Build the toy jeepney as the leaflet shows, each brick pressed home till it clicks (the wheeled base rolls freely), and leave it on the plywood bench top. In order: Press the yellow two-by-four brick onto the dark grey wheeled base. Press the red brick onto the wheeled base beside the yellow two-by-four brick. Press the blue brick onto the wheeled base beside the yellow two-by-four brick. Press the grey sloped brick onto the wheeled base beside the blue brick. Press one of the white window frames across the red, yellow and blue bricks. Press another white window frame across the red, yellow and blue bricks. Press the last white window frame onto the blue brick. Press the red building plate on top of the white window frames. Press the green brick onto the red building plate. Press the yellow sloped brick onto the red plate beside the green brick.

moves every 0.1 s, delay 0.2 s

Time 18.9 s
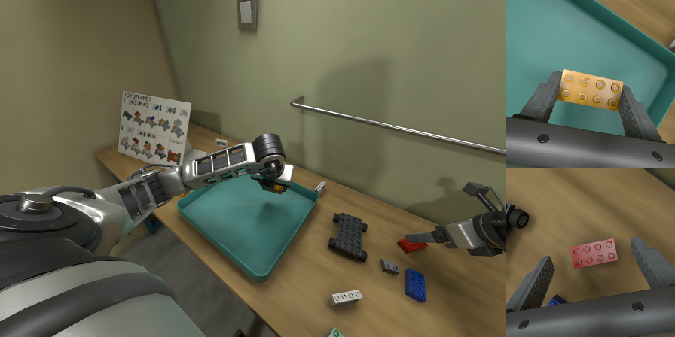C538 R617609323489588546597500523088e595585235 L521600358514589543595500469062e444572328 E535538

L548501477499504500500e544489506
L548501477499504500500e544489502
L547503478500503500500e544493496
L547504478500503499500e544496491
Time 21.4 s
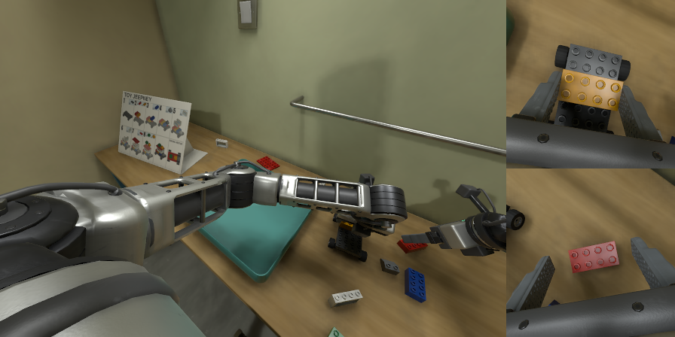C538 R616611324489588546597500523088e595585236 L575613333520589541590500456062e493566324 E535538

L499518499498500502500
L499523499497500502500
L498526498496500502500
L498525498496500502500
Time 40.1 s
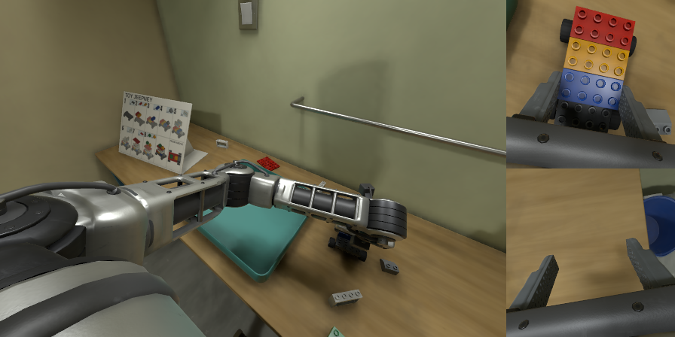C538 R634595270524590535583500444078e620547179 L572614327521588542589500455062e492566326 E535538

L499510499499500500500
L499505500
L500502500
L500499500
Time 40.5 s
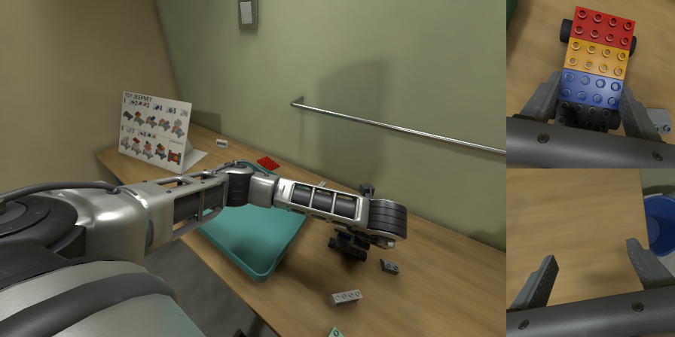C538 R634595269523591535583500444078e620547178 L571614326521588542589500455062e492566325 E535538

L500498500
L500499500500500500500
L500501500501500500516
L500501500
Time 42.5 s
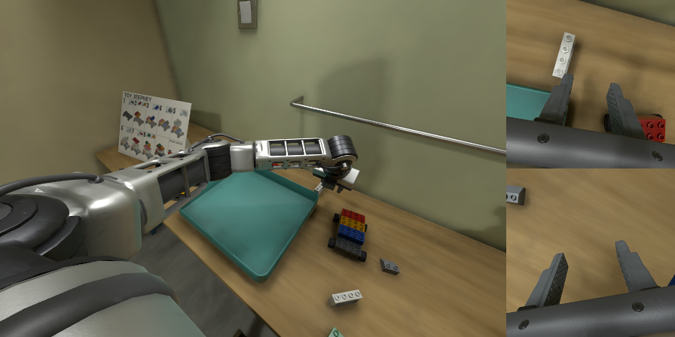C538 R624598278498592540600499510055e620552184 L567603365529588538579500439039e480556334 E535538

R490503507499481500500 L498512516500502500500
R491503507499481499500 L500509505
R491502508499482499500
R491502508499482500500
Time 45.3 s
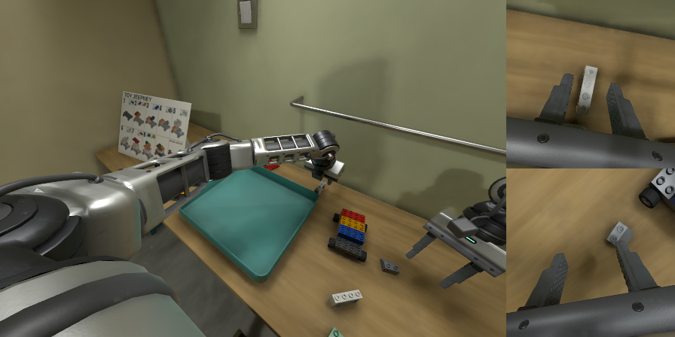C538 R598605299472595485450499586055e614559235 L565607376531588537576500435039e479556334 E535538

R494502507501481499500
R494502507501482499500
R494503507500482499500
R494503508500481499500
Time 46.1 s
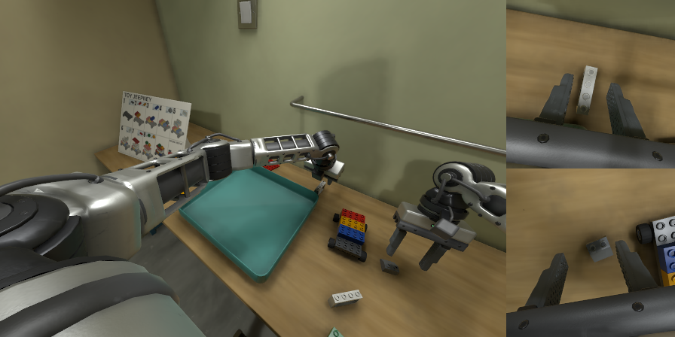C538 R593607306486596474411500545055e608554248 L565608376532588537576500435039e479556334 E535538

R497511503
R498509501500498500500
hold
hold
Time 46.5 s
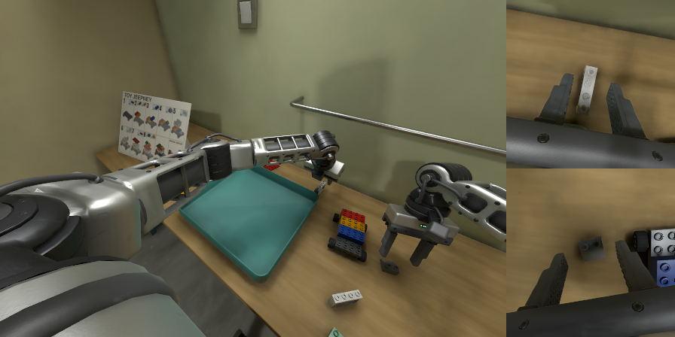C538 R591611307491596472405500532055e606553251 L565608376532588537576500435039e479556334 E535538

hold
R500507500
R500513500
R500517500
R500517500
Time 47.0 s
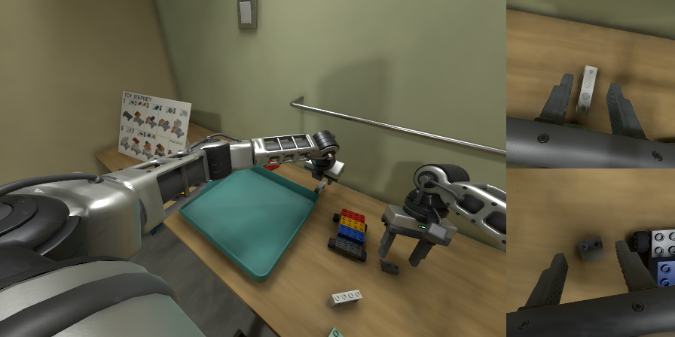C538 R591612307491596472405500531055e605554251 L565608376532588537576500435039e479556334 E535538

R500517500
R500514500
R500508500
hold
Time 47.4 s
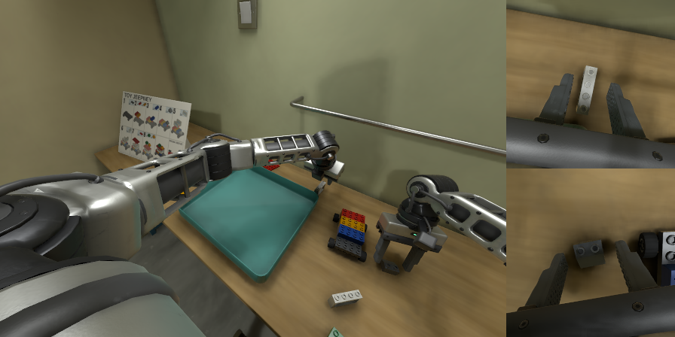C538 R591619307491596472405500531055e604557252 L565608376532588537576500435039e479556334 E535538

hold
R500500500500500500460
R500500500500501500460
R500500500500501500460
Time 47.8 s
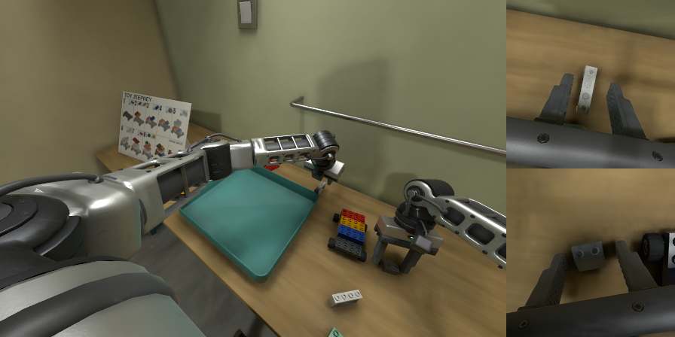C538 R591621307491596472405500531055e603557252 L565608376532588537576500435039e479556334 E535538

hold
R500498500
R500491500
R500482500
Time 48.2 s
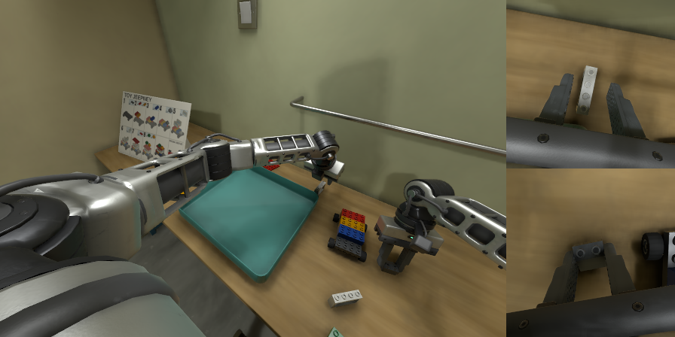C538 R591621307491596472405500532030e603557252 L565608376532588537576500435039e479556334 E535538

R500476500500502500500
R500475500500505500500
R499481501500511500500
R499489500500516501500
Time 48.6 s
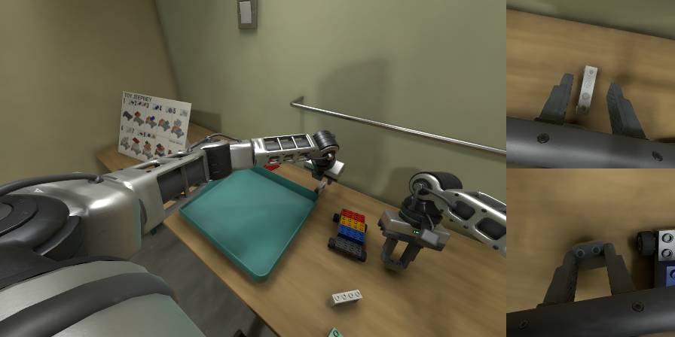C538 R591615307491596472406500533030e605555251 L565608376532588537576500435039e479556334 E535538

R499492500500519501500
R499493501500519500500
R498493501500519500500
R499493501500519500500
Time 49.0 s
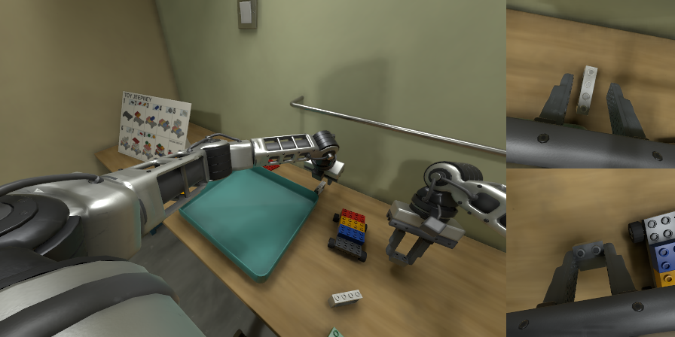C538 R591608308485596475415500552030e607553249 L565608376532588537576500435039e479556334 E535538

R499493501500519500500
R498493501500518500500
R498493501500518500500
R498493502500519500500
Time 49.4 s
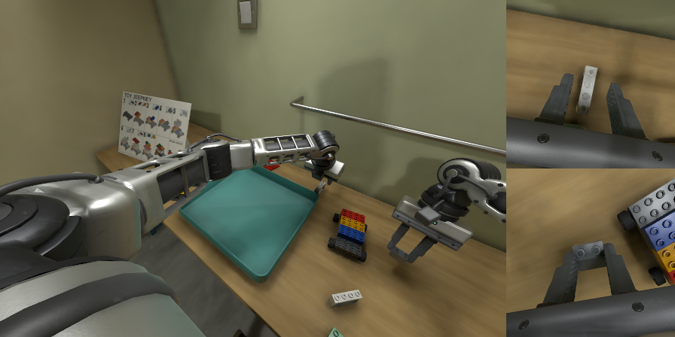C538 R590605308479596481433500575030e609553247 L565608376532588537576500435039e479556334 E535538

R497494502500519501500
R496494502500519501500
R495495502500518500500
R495496502500518500500
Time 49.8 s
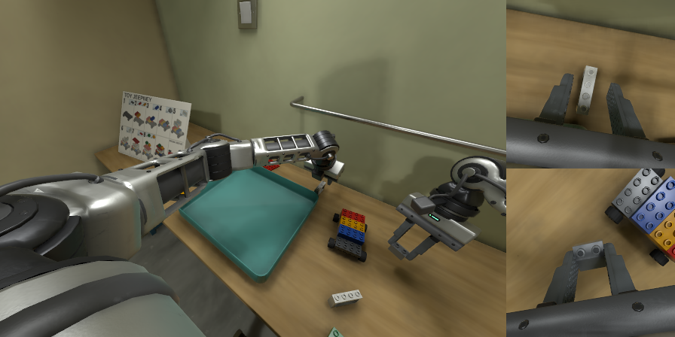C538 R589602309474596488457500590030e611553244 L565608376532588537576500435039e479556334 E535538

R495497503500519500500
R496497503500519500500
R496498502500519500500
R496499502500519500500
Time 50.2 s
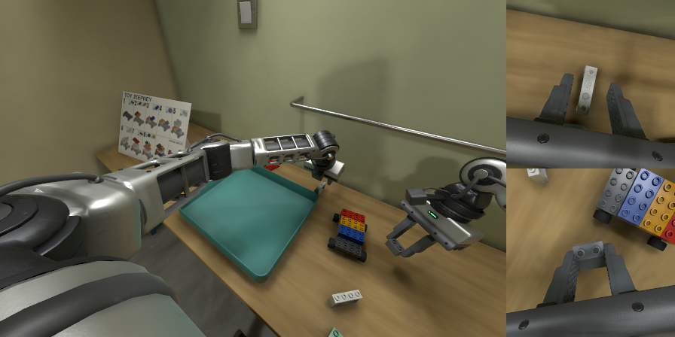C538 R587600310471596496484500599030e613554241 L565608376532588537576500435039e479556334 E535538

R495500503500519500500
R494499503500519500500
R494499503500519500500
R493500503500519500500
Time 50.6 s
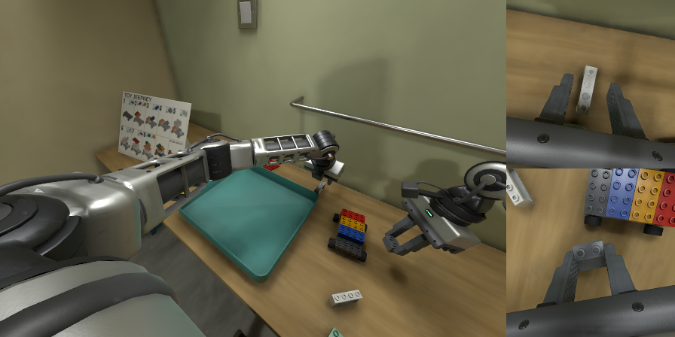C538 R585600311471596504513500599030e614555238 L565608376532588537576500435039e479556334 E535538

R493501503500519500500
R493500503500519501500
R494500503500519501500
R494500503500518500500
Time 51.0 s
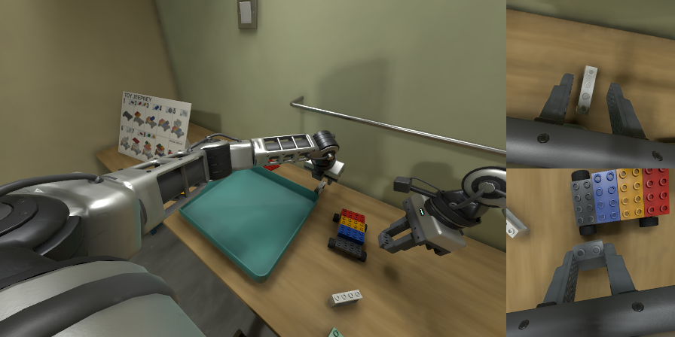C538 R582600312474596512540500591030e615556236 L565608376532588537576500435039e479556334 E535538

R493500503500518500500
R493500503500519500500e497506502
R493500503500519500500
R493500503500519500500
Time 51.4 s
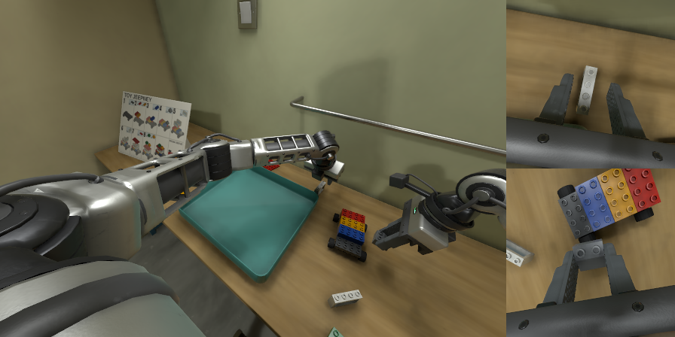C538 R579600313478596519564500577030e615557235 L565608376532588537576500435039e479556334 E535538

R494500503500519500500
R494500503500519500500
R494500502500519500500
R493500502499519500500
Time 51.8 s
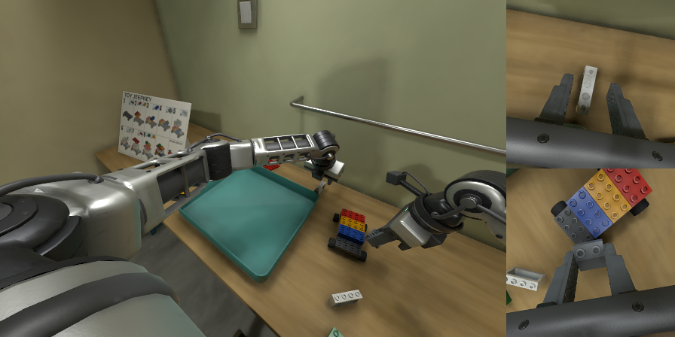C538 R577600315484596525584500555030e614559236 L565607376532588537576500435039e479556334 E535538

R493500502499519500500
R494500503500519500500
R494500502500518500500
R494500502500518500500
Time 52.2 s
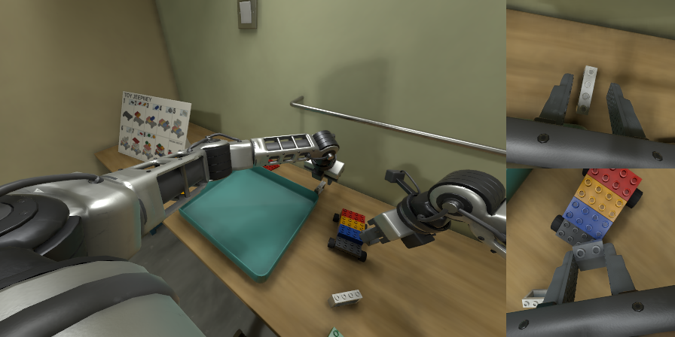C538 R574599316492596527596500529030e612560238 L565607376532588537576500435039e479556334 E535538

R494500502500519500500
R494500502500519500500
R494500502500519500500
R495500501500519500500
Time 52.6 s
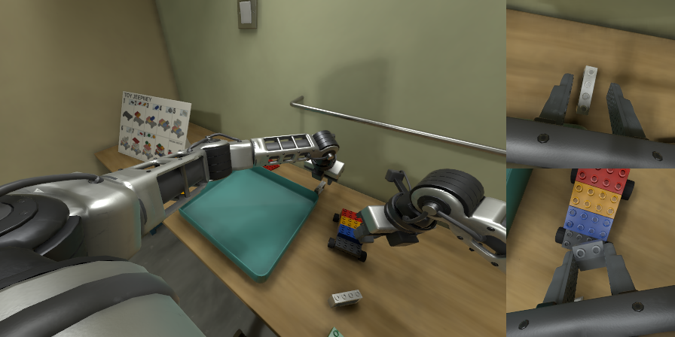C538 R571600317499596529600500505030e609562241 L565607376532588537576500435039e479556334 E535538

R496501501500519500500
R496502501500518500500
R495504501500516500500
R495507501500513500500
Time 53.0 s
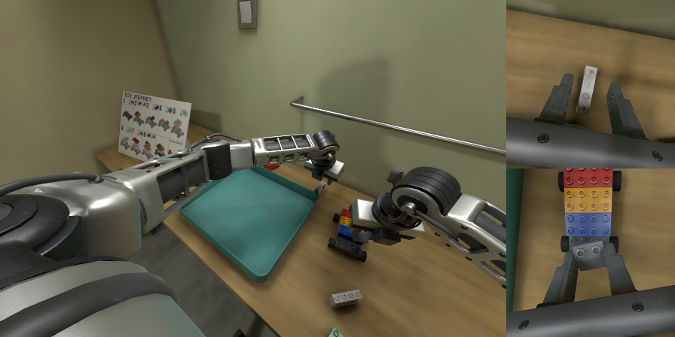C538 R569600317508596528596500472030e606563245 L565607376532588537576500435039e479556334 E535538

R496513501500507500500
R498517500
R499512500500500500500
hold
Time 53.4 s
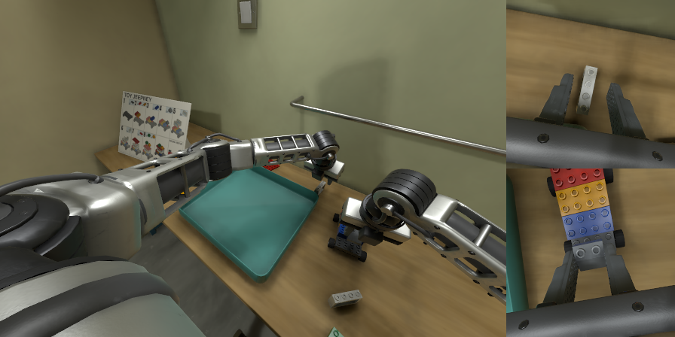C538 R567603318513596526589500455030e603565247 L565607376532588537576500435039e479556334 E535538

hold
R500500500
R501501500
R502505501
R503509501
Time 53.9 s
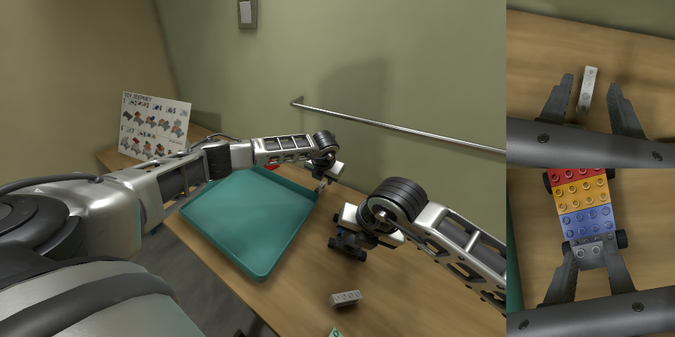C538 R567606318513596526589500455030e602567247 L565607376532588537576500435039e479556334 E535538

R502512501
R500512501
R500509501
R501505501
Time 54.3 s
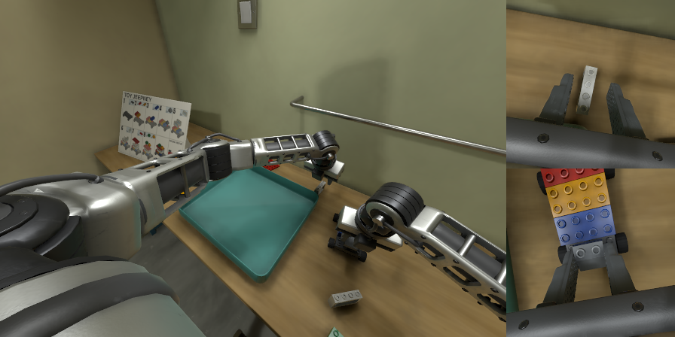C538 R568610318513596526589500455030e602568246 L565607376532588537576500435039e479556334 E535538

R501503501
hold
R500501500
R501501500
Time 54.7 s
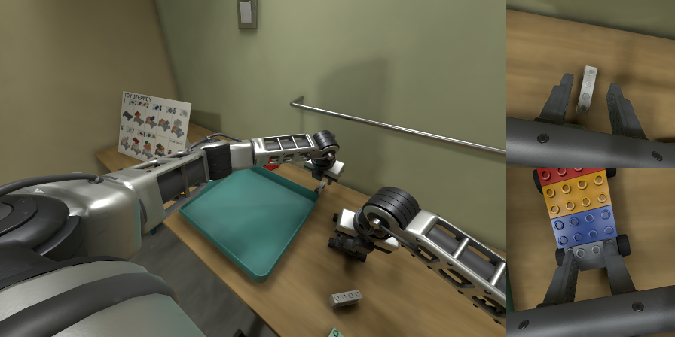C538 R568612318513596526589500455030e602569246 L565607376532588537576500435039e479556334 E535538

R500502500
R498503501
R499507500
R499513499499500501500
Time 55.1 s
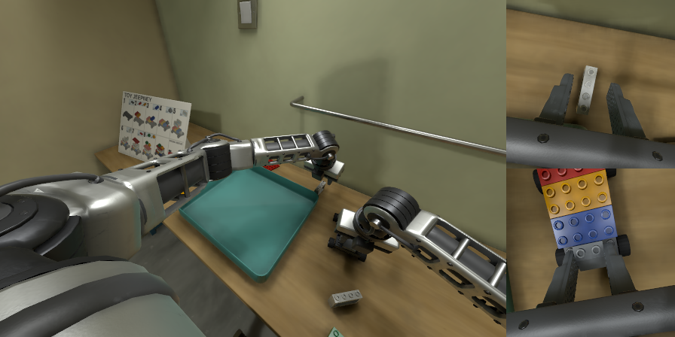C538 R568613319513596526589500455030e602569246 L565607376532588537576500435039e479556334 E535538

R499518498
R499520498497500501500
R498522498
R498522497
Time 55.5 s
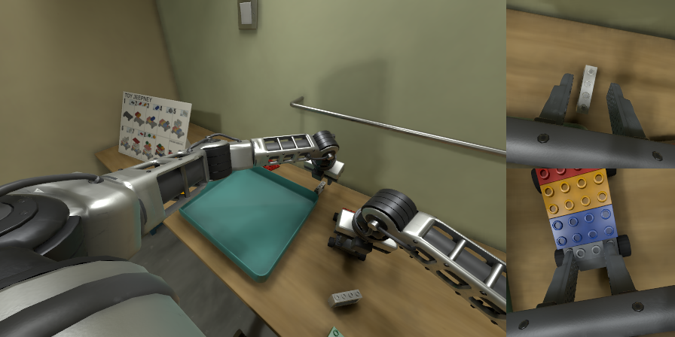C538 R568614320514595527589500455030e602570246 L565607377532587537576500435039e479556335 E535538

hold
hold
R498515497497499501500
R498509497498499501500 L501502501
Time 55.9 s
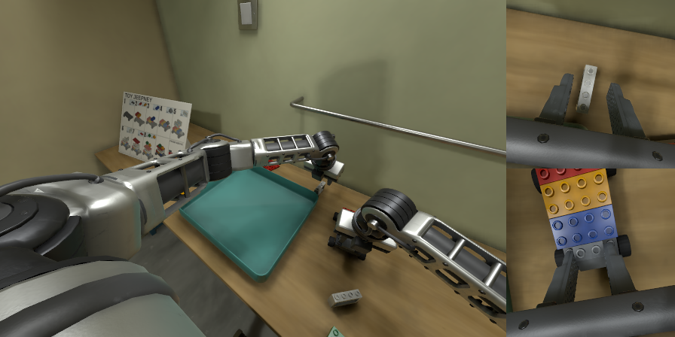C538 R568614320514595527589500455030e602569246 L565607377532587537576500435039e479556335 E535538

R498505498 L500507501
R499501499 L499513500
R499499500 L499517500
R499498500500500500500 L499518500
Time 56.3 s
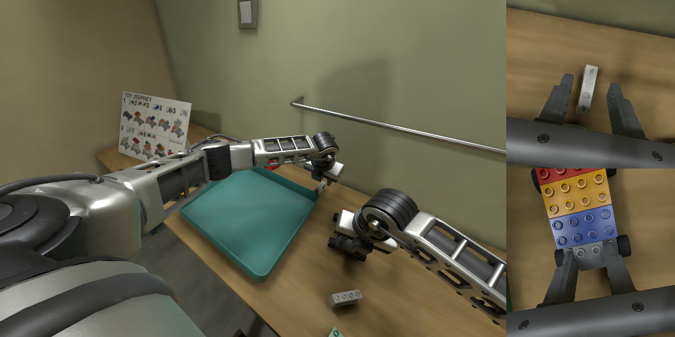C538 R568613319513596526589500455030e602569246 L565609376532587537576500435039e479557334 E535538

L500517500
R500500501 L500514500
L499509500
hold
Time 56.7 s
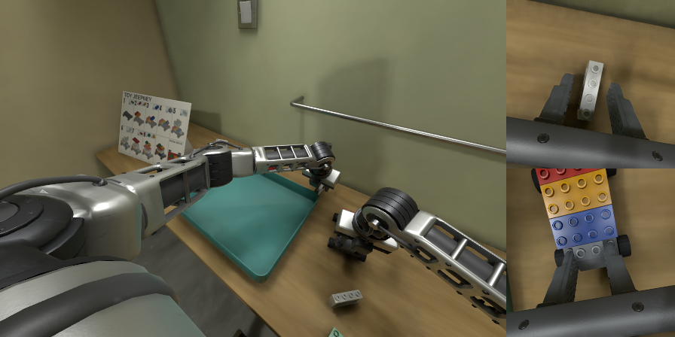C538 R568613318513596526589500455030e602569246 L565616376532588537576500435039e480560333 E535538

hold
R500500500500500500516 L500500500500500500461
hold
hold
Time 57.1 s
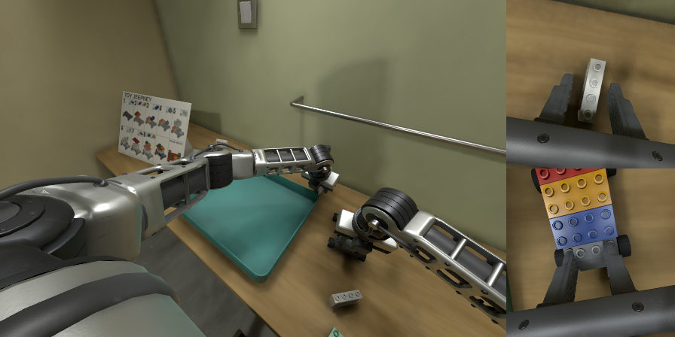C538 R568613319513596526589500455030e601569246 L564618376532588537576500435034e480561333 E535538

hold
R500499500 L501498500
R500492499 L501491500
R501484499 L501483499
R503473497 L503473492
